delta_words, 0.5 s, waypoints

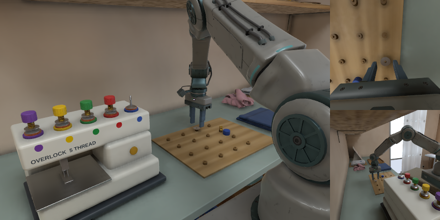R 130 370 873, -1 100 0, -62 0 79, 43. Base. Camera 418, -1 34 94, 100 2 0

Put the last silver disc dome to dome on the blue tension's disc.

R down 21 away 1 B500500500
